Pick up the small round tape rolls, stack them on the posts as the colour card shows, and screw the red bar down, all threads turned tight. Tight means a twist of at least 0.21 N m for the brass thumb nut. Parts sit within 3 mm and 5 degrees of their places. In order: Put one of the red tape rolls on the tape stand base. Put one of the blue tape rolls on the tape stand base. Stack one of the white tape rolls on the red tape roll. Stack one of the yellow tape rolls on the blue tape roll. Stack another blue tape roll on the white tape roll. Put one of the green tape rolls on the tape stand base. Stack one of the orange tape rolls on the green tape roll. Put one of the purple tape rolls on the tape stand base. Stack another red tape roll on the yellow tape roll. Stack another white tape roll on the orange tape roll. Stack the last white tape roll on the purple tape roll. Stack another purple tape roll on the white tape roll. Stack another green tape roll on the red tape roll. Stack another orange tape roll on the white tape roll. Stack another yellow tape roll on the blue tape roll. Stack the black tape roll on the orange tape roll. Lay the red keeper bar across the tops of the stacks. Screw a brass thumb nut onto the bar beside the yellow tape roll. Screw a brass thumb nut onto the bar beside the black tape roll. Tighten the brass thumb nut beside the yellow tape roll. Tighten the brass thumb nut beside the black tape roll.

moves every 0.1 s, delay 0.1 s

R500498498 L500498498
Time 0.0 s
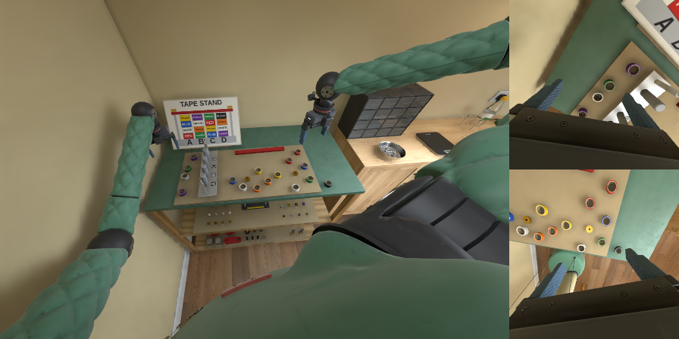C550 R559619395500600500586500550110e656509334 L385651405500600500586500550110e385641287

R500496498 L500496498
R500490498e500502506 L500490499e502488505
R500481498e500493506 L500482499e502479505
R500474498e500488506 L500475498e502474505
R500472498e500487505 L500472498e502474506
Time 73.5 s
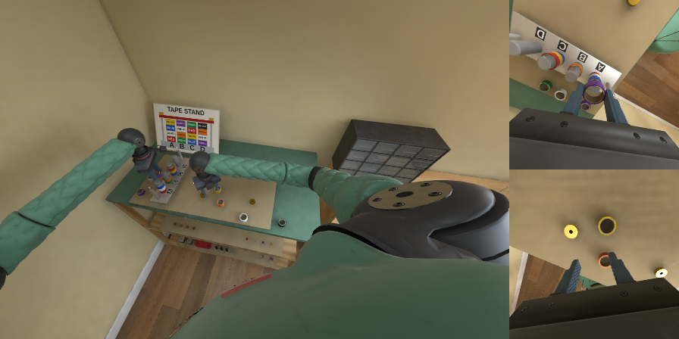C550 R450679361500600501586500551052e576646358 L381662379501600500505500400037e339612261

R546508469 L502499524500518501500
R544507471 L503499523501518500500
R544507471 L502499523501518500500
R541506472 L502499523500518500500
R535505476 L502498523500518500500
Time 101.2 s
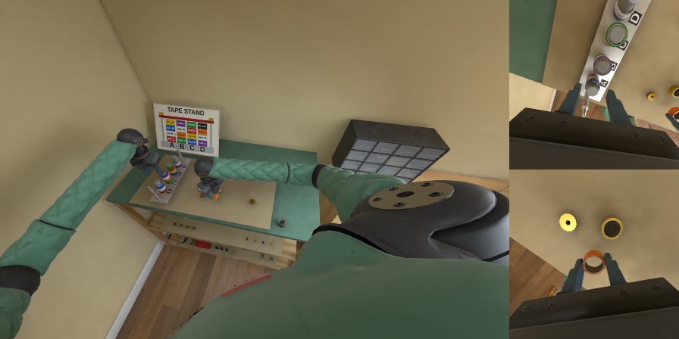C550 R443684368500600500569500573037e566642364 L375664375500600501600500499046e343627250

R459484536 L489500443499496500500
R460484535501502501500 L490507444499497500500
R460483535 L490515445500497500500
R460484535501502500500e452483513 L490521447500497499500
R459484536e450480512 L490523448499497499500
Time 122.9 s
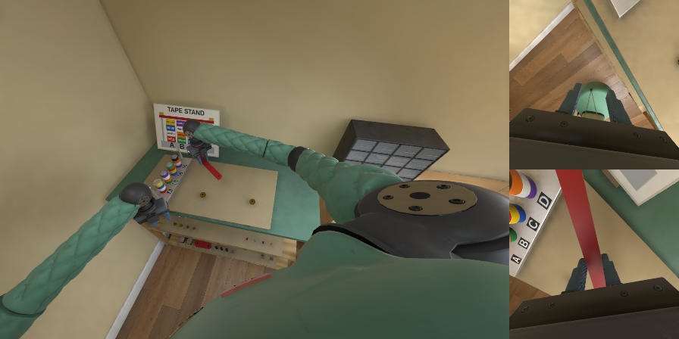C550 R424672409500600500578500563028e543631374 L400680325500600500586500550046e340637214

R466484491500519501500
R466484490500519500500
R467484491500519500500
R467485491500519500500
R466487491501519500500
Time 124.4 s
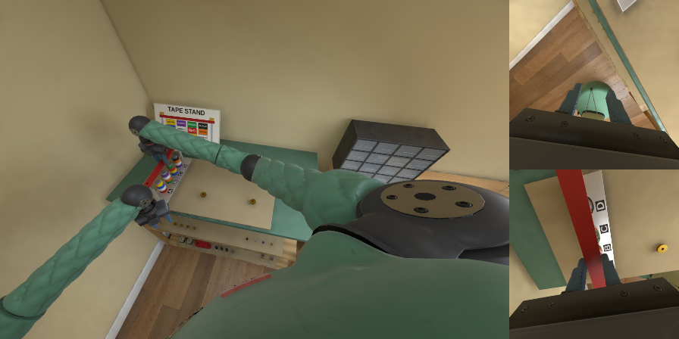C550 R381662398501600500599499485028e500631362 L400680325500600500586500550046e341637214

hold
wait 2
R502498500 L502499500
R503498500
R503498500
L502499500
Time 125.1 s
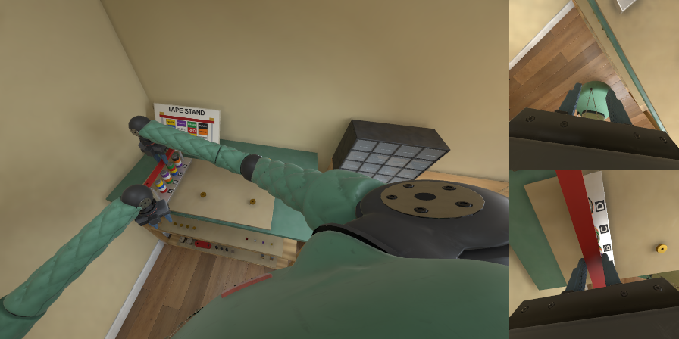C550 R381662398500600500599500485028e500631362 L400680325500600500586500550046e341637214

hold
hold
R501503499500501501500 L501498500
R501507499
R502509499500501500500
R502507500
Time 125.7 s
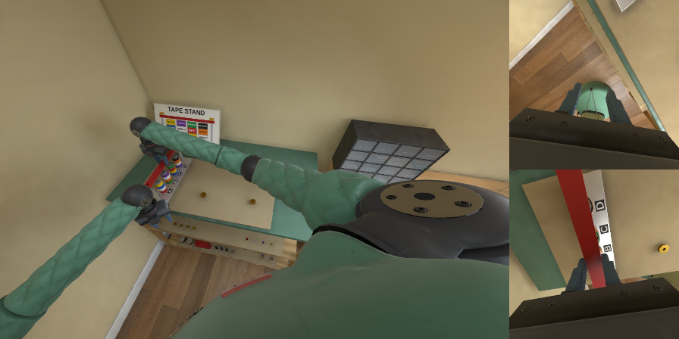C550 R381665398500600500599500484028e501632361 L400680325500600500586500550046e341637215

R501508500
R502510499
R502511499
R502510500
R502506499
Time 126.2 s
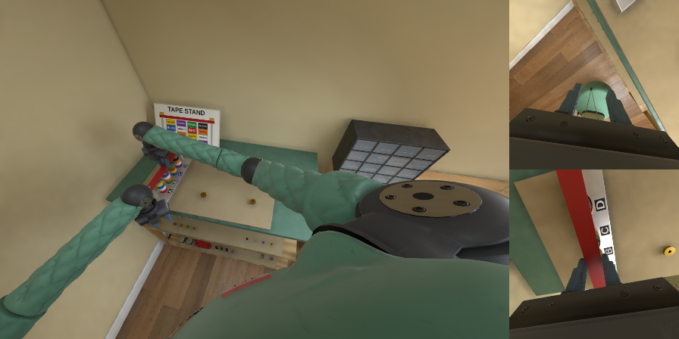C550 R381670398500600500599500483028e501634360 L400680325500600500586500550046e341637215

hold
hold
hold
R502498500500500500510
hold
hold
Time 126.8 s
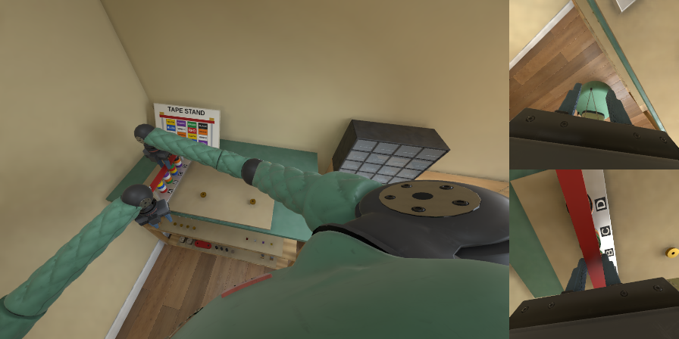C550 R381672398500600500599500483037e501634360 L401680325500600500586500550046e341637215

hold
hold
hold
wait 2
R503490499
R507476497500499500500e498491507
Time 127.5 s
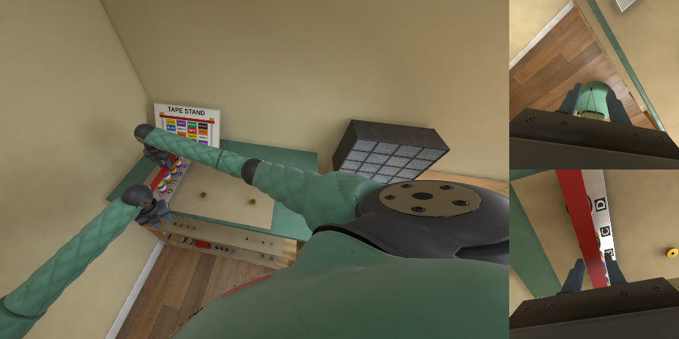C550 R381671398500600500599500483038e501634360 L400680325500600500586500550046e341637215

R519474493500496500500
R537489488500491500500
R551504484499488500500
R555509483499487500500
R554510482500487500506
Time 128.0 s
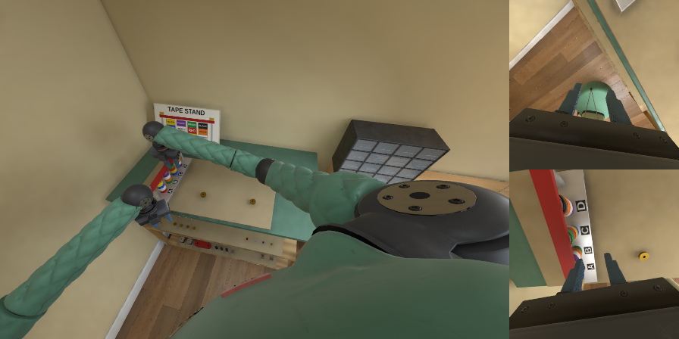C550 R400666392500600500600500500038e521640363 L400680325500600500586500550046e341637215

R554511482500487500500e554502510
R553511482499487499500e556492515
R554510483499487499500e554495510
R555510482499486500500e553501501 L505500505500497500500
R556510482499486500500e553502497 L512501515500492500500
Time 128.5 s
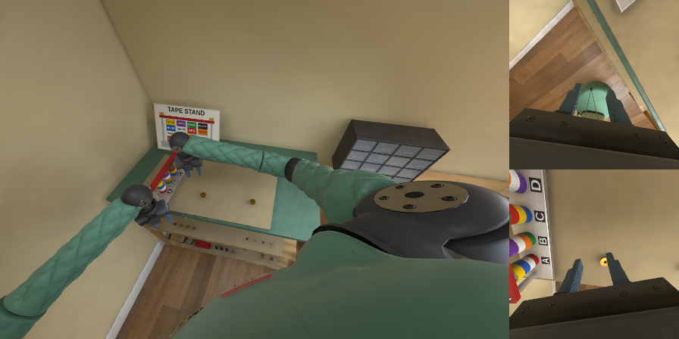C550 R428672383500600501597500524044e551640367 L400680326500600500585500552046e341637215

R555510482499487500500e552499496 L519502526500487500497
R555512482499487500500e552497496 L524503533500483500500
R555511482500487500500 L526503536500481501500
R553510482500487499500 L525503536500482501500
R553509482499487499500 L525503536500482500500
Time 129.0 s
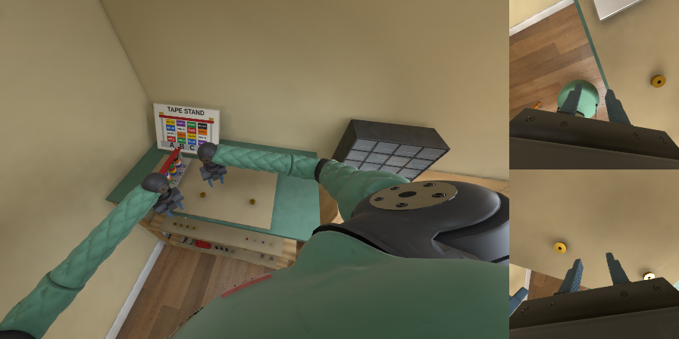C550 R455678373500600501588500547044e580638364 L411682343500600499566501575043e353647233

R554509481499487500500 L525504536501481500500
R553510481500487500500 L525504534501481500500
R552510482500487500500 L525504535501482500500e533510536
R548508483500488500500 L523503533500483500500e530507535
R542507485500489499500 L519503528500485501500
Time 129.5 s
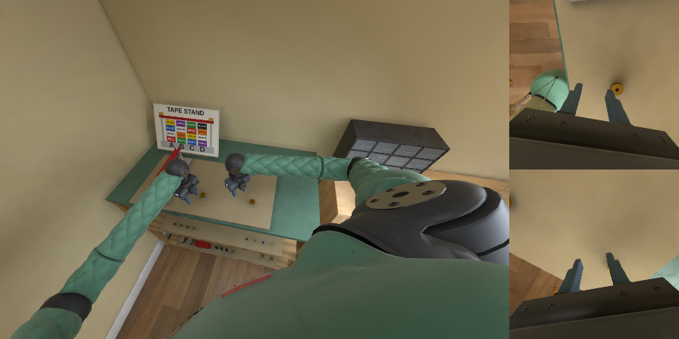C550 R483683365499600500575500566044e609629358 L424685362500600499538501593043e369654251

R534506487500491499500 L515503522501488501500
R524503490500494500500 L510500516501491500500
R515502493499497500500 L506499510501494500500
R506500496
hold
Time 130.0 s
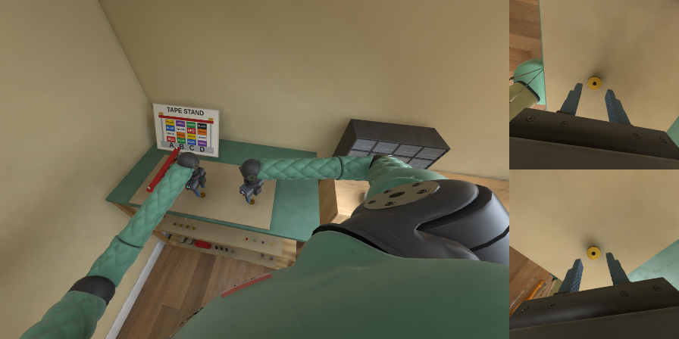C550 R494686361499600500568501573044e620623355 L428686370499600500524501597043e377656258

hold
hold
hold
hold
R498499498 L499498498
hold
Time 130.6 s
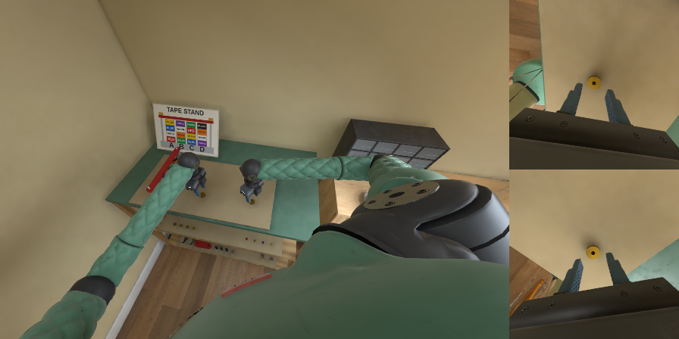C550 R494686361499600499568501573044e620623355 L428686370499600500524500597043e377656257

hold
hold
L500508499
L500517499
L499519498
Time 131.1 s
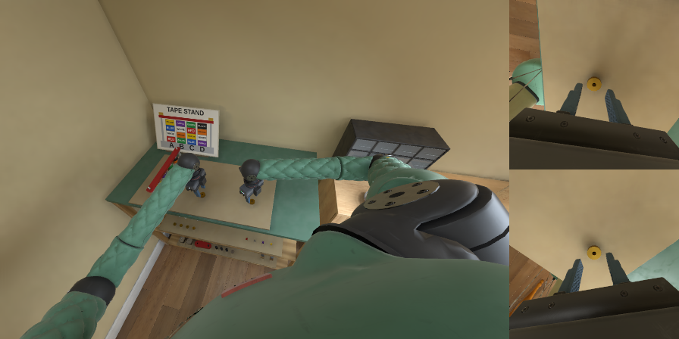C550 R494686361500600499568501573044e619623355 L428690370499600500524500597043e378657257

L499516499
L499513499
L500509499
L500504499
hold
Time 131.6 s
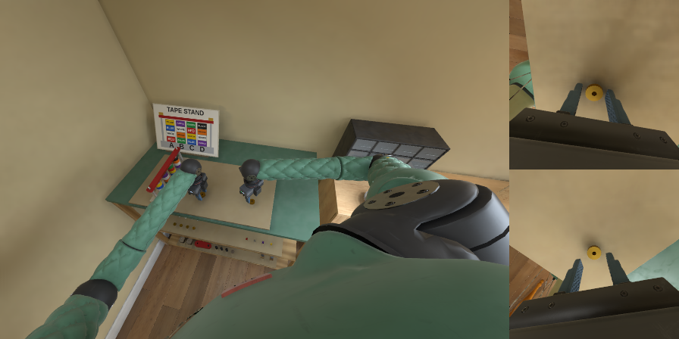C550 R494686361500600499568501573044e619623355 L428696370499600500524500597043e379659255

hold
L499498498500500499474
hold
hold
L500499499
hold
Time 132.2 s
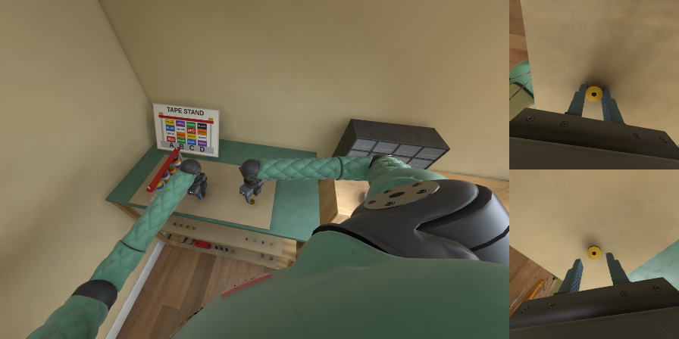C550 R494686361500600500568501573044e619623355 L428696370500600500524500597029e379659255

hold
L500497499
L499489499
L495480499500498500500e495493507
L485471497500493500500
L475467495500488500500
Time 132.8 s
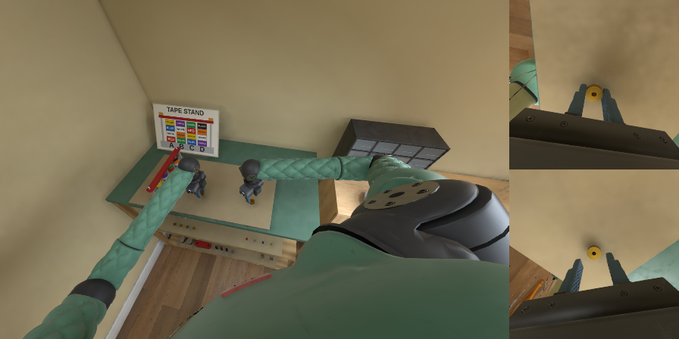C550 R494686360499600499568501573044e619623355 L425689370500600500519500598028e376657255

L468471494500485500500e485491498
L463476494500483500500e472481498
L462479495500483500500e464473499
L460478495500482500500e460468499
L462478494500482500500e465471497
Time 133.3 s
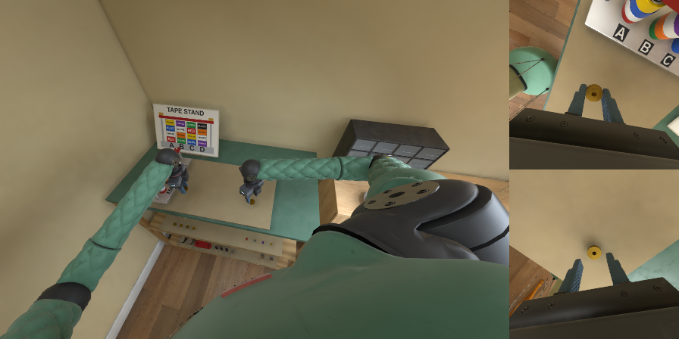C550 R494686361500600499568501573044e620623355 L407676367500600500489500599028e361647252

L463478494500483500500e470474496
R500498499501499500500 L463479494500483500500e473476495
L462478494500483500500e480482494
L463479494500483500500e488490493
L465480494500483500500e492493495
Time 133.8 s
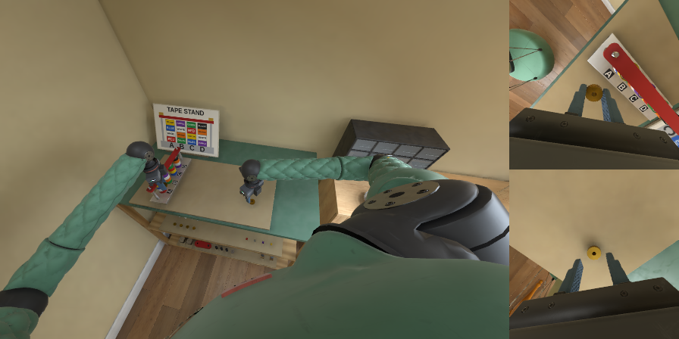C550 R494686361500600500567500574044e620623355 L387666365500600500457500590028e348636247

L469482495500485500500
L473484496500488500500
L480488496500491500500
L486491496500494500500
L492495497500497501500
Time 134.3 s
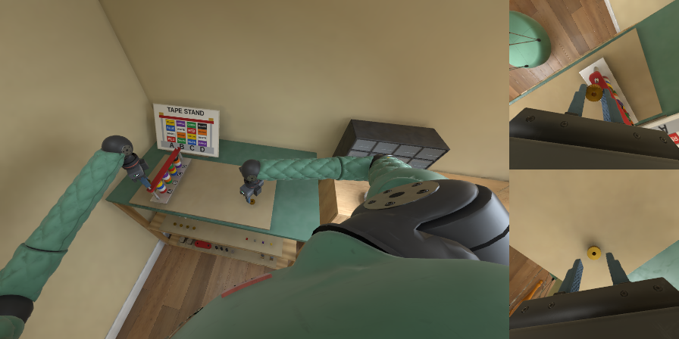C550 R494686361500600500567500574044e620623355 L374659363500600500440500580028e345634244

hold
hold
L500498499
R500500498 L500500499
R500508498 L500508499
R500515499 L500517499
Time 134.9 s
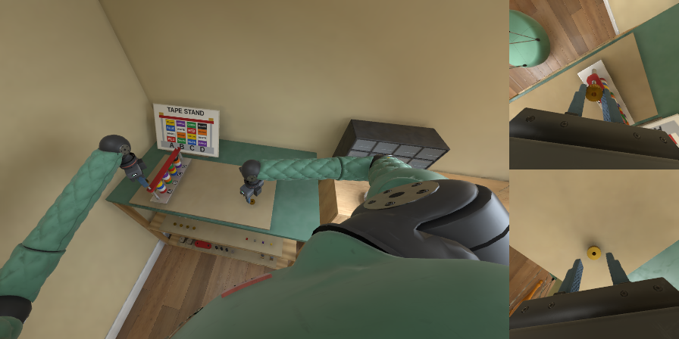C550 R494688361500600500567500574044e620623355 L373660363500600500439500579028e345634243

R500518499 L500517499
R500516499500501499500 L500512499
R500513499 L500509499
R500508499 L500508498
R500504499 L500505498
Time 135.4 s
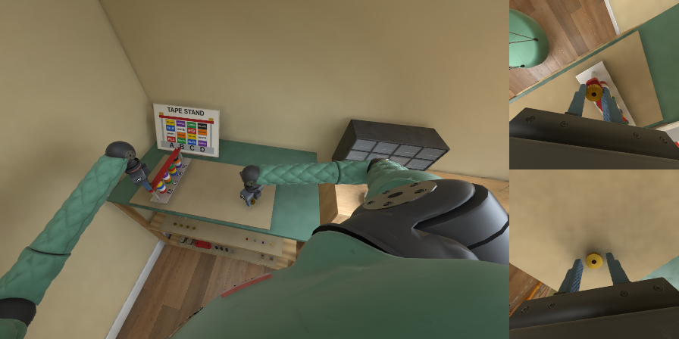C550 R495696361500600500568500573044e619626353 L374668363499600499439500579029e346637242

hold
hold
R500499499500500500473
hold
hold
hold
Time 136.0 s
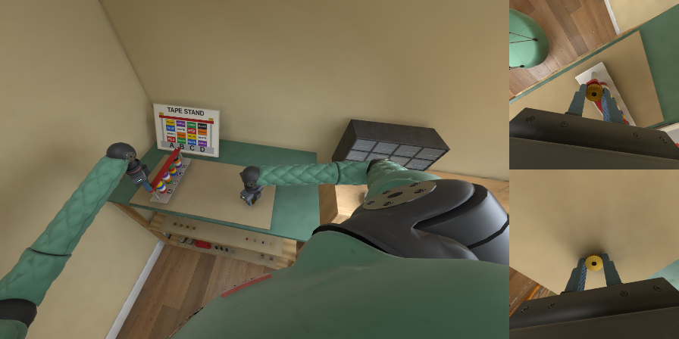C550 R495697361500600500568500573029e619626353 L373668363499600500439500579028e346637242

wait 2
R499497499
R498488500501499500500
R494479502501497500500
R483474509500492500500
R471474517499487500500e470500522
R463479523500483500500e462502525
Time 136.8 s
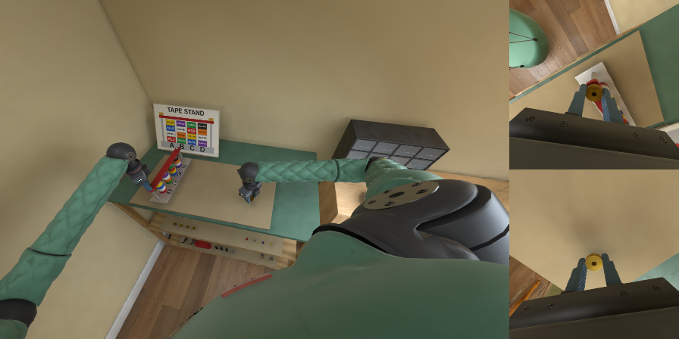C550 R489688364500600500562500579029e613625359 L373668363499600500439500579028e346637242

R462485525500482500500
R460487525500481500500
R461488524501482500500
R460488524501481500500
R462488524500482500500
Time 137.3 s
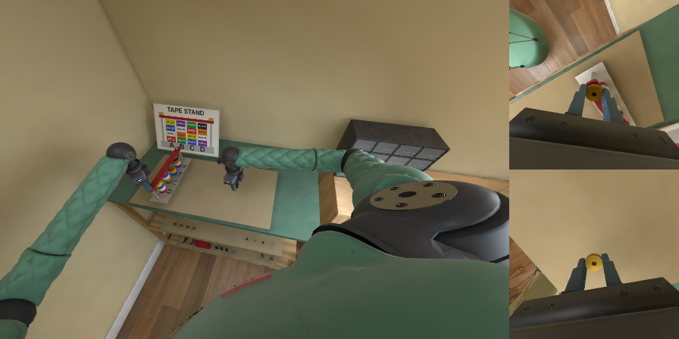C550 R469681377500600500532500595029e593626369 L374668363499600500439500579028e347637242

R461487525500481501500
R460487525501481501500
R461487525501482500500
R461487524500482500500
R461487524500481500500
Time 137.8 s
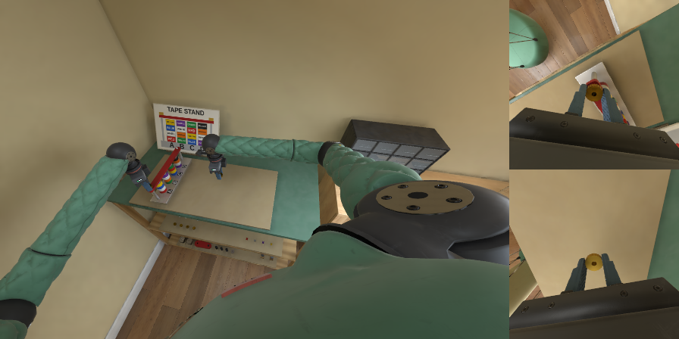C550 R448675391500600500498500600029e572623377 L374668363499600500439500579028e347637242

R461487525501481500500
R461487525501482501500e455486513
R462487525501482501500
R462487525501482500500
R461487525500481500500
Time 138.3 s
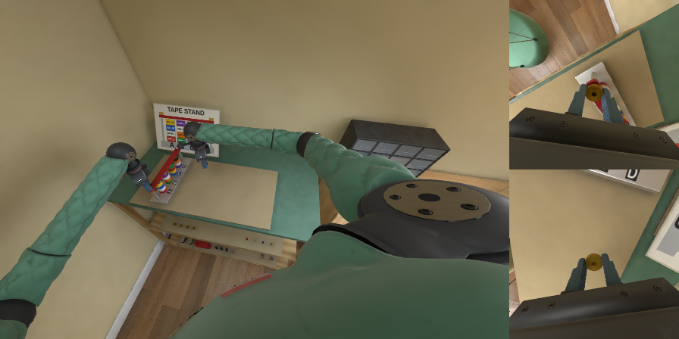C550 R427670404500600500464500593029e550615384 L374668363499600500439500579028e347637241

R461487525500481500500
R463488524501482501500
R462487525501482501500
R463487524501482500500
R461487525501481500500
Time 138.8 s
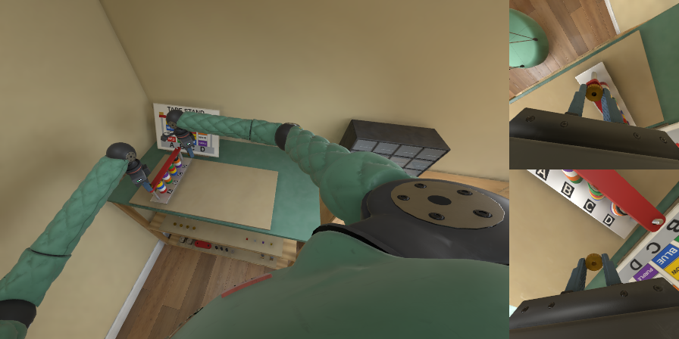C550 R406664418500600500434500575029e527607385 L374668363500600500439500579028e347637241

R463488524501482501500
R468489521500485501500
R473490517500487500500 L501499499500499500500
R480492513501490500500
R487494509501493501500
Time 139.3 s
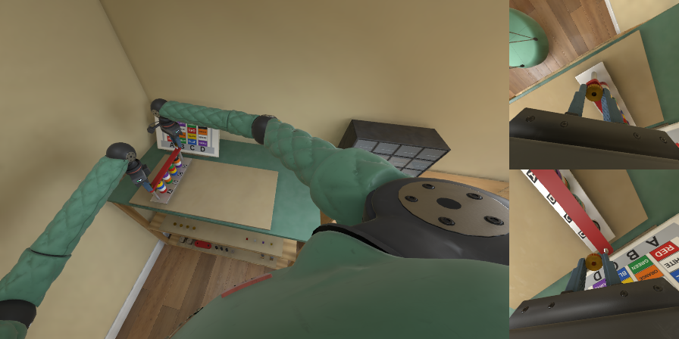C550 R389659429501600499415501553029e507598383 L375668362500600500439500579028e348637241

R494496505501496501500 L501499499500500500500
hold
hold
hold
hold
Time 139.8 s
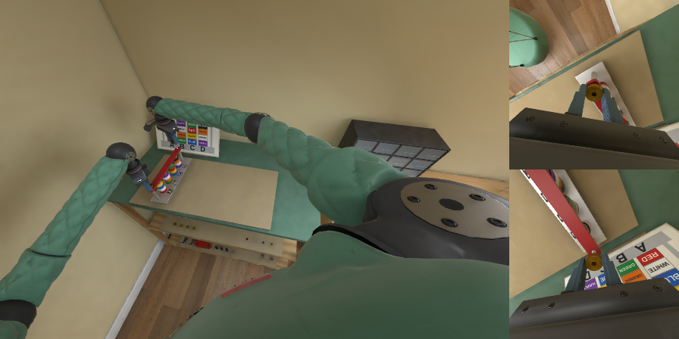C550 R386659431500600501413500549029e504597383 L375668362500600500439500579028e348637241

hold
R503498500
hold
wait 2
R502506500e486499495
R502513500
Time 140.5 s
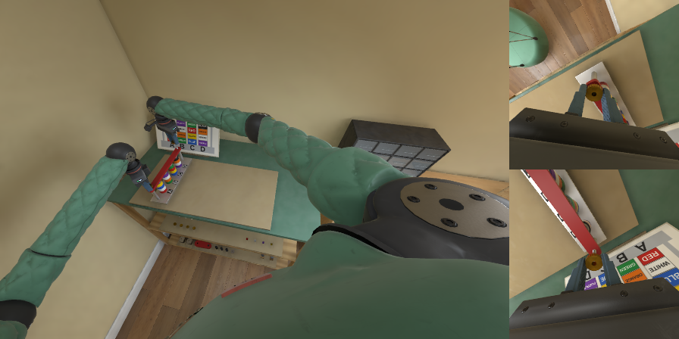C550 R386659431500600501413500549029e505597383 L375668362500600500439500579028e348637241

R502514500
R501510500
R502507500
R502505499
R502505499
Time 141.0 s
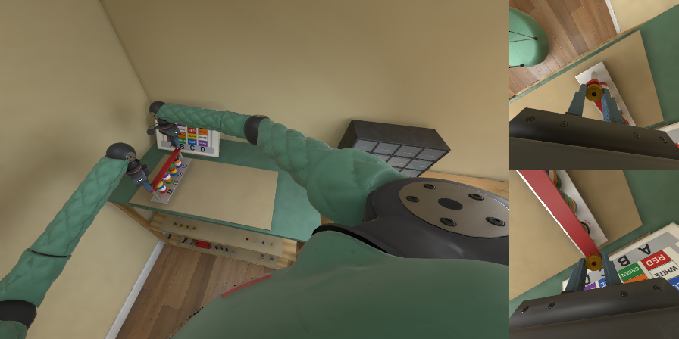C550 R386666432500600500413500549029e504600381 L375668362500600500439500579028e348637241

R502506499
hold
R502500500
hold
hold
R502499499500522500500 L501499499500522500500e492488507
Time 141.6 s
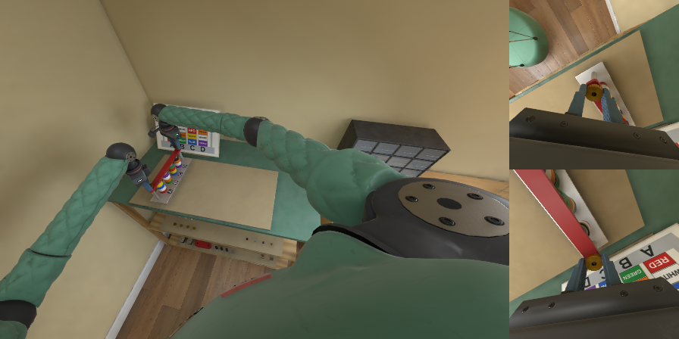C550 R386668432500600500413500549029e504600381 L375668363500600500439500579028e348637241

R502499499500544500500 L501500499500544500500
R502499499500553500500 L500499500500553500500
R501499499500555501500e485506492 L500499500500555501500
R501499499500554501500 L500499500500554501500
R501499499500554501500 L501499500500555501500e488478509
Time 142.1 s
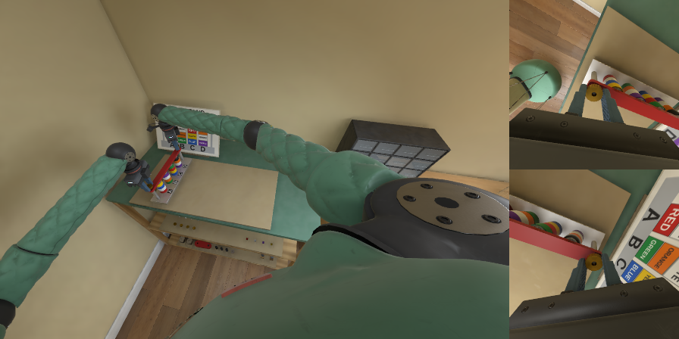C550 R386668432500600501476499597029e503604379 L375668363501600500515500599028e340626242

R501499499500553500500 L501499500500555501500
R501499499500554500500 L501499500500555501500
R501499499500554501500e485506491 L501499500500555501500
R501499499500555501500 L501499500500555501500
R501499499500555501500 L501499501500555501500
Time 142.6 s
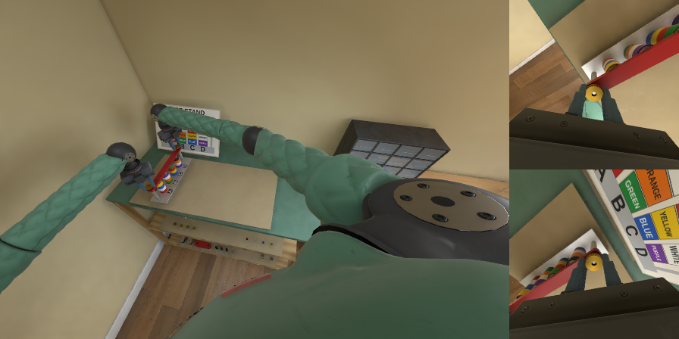C550 R386668432500600501569499573029e502609376 L375668363500600500591500540028e334616243

R501499499500554501500 L502499500500554500500e494483510
R501499499500555501500 L502499500500555500500
R501499499500553501500e484504491 L502499500500554501500
R501499500500553501500 L502499500500554501500
R501499500500555501500 L502499500500556500500
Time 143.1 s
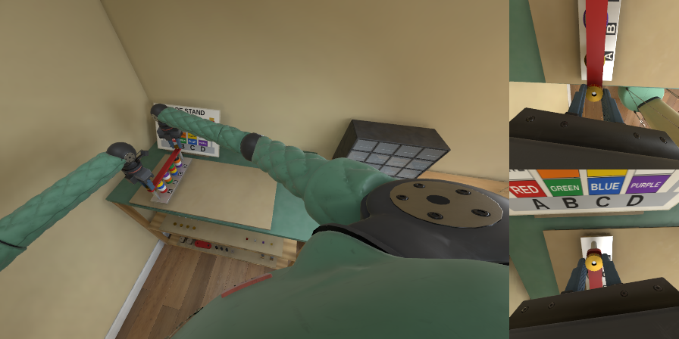C550 R386668432501600500598499483029e500615373 L375668363500600500584500446028e330607245

R501499500500555501500 L502499500500555500500
R501499500500554501500e483503490 L502499500500555500500
R501499500500555501500 L502499499500555500500
R501499500500555501500 L502499499500555500500e497487508
R501499500500555500500 L502499499500555500500
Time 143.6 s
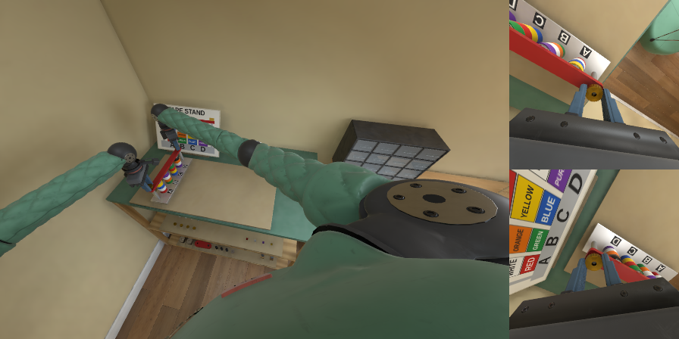C550 R386668432500600500538500407029e497621368 L375668363500600500499500400028e327600247

R501499500500551500500e482500490 L502499499500554500500
R501499500501532500500 L502499499500554500500
R501499500501512500500 L502499499500555500500
L502499499500554500500
R501499500500500501500 L501499499500555500500e499489508
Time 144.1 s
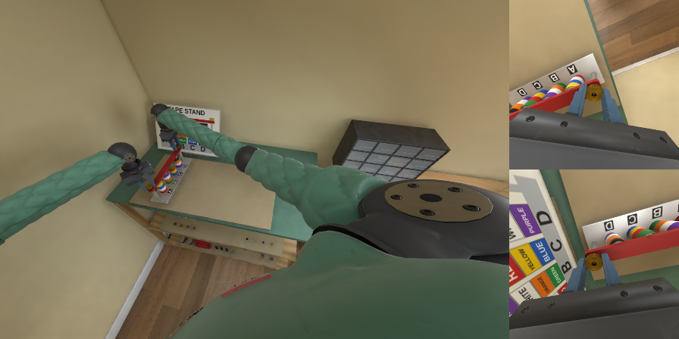C550 R386668432501600500480500402029e495622365 L375668363500600500415500448028e325593248

L501499499500554500500
L501499499500550500500
L501499499500531500500
L501499499500512500500
hold
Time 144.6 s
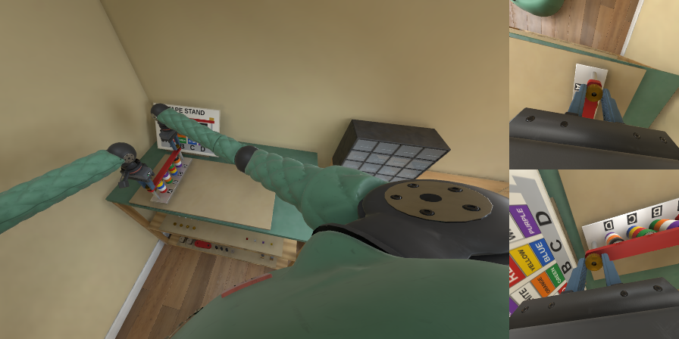C550 R386668432500600500480500402029e495623365 L375668363500600500403500522028e324589249

hold
R501499500500499500510 L501499499500499500510
R501499500500499500508 L501499499500499500509
hold
hold
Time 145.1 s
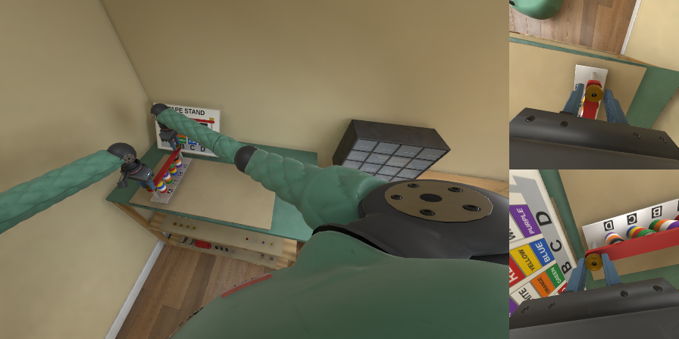C550 R386668432500600500480500402038e495622365 L375668362500600500403500523038e324589249

R502498499501496500500 L502498500500496500500
R502498499501479500500 L502498499500479500500
R502498499500459501500 L503498499500460500500
R502497499499449501500 L502498499500450500500e505511503
R502498499500449500500 L502499500500448500500
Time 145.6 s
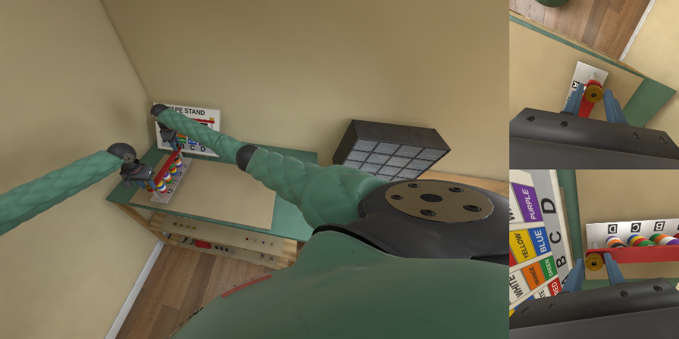C550 R386668432500600500520500402037e497621367 L376668362500600500401500483037e325592248

R501498500500449500500e493481508 L501498501500448500500
R501498499500448500500 L502499500500448500500
R502498500500449500500 L502499499500449501500
R502498499500448500500 L502499499500448501500
R502497499499448500500e492483506 L501498500500448500500e507513504
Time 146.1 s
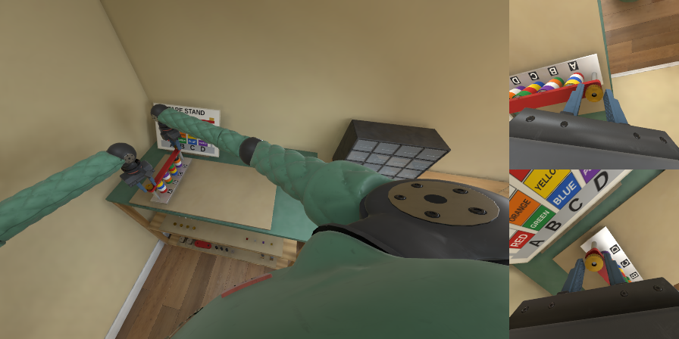C550 R386668432500600501592500460037e500615372 L376668362500600500457500410037e327598246

R502498499499448500500 L501498500500448500500
R502498500500449500500 L501499500500449500500
R501498499500449500500 L501499500500449500500
R501498499500447500500 L501499500500447500500e508514504
R501498499499448500500 L502498500500448500500
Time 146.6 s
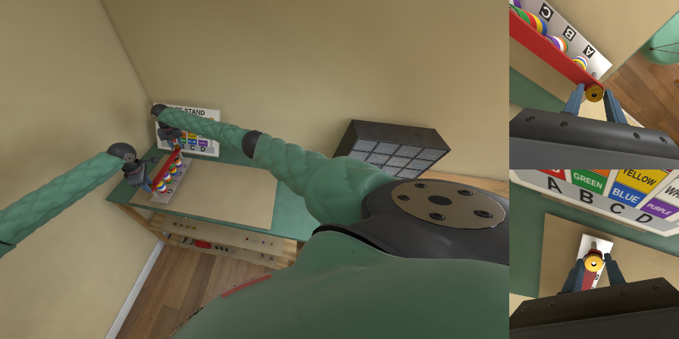C550 R386668432500600501585499552037e502610376 L375668363500600500549500413037e329605245

R502498500499448500500e489485502 L502498500500448500500
R502498499500449500500 L501499500500449500500
R503498500500448500500 L501499500500448500500
R502498499500449500500 L501499499500449501500
R501498500500448500500 L501499499500447501500e510516504
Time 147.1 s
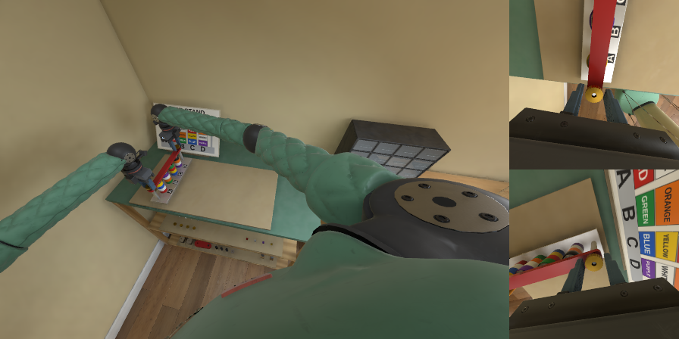C550 R387668432500600500507500600037e503605379 L375668363500600500600500490037e332613243

R501498499500448500500 L501498499500447500500
R501498499500448500500e488488500 L501498499500449500500
R501498499500447500500 L501498499500448500500
R502497500500449500500 L501499500500448500500
R502499500499449500500 L501499499500449500500e513518504
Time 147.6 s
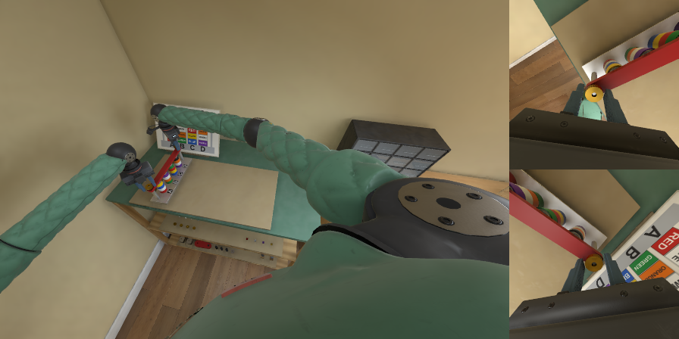C550 R386668432500600501422500562037e504600381 L375668363500600500565500576037e337622242

R502498500499448500500 L501499499500448501500
R501497500500448500500 L502498499500448501500
R501498499500449501500e487492498 L502499499500449500500
R501499499500448501500 L502498499500448500500
R502498500500448500500 L502499499500448501500e518520505
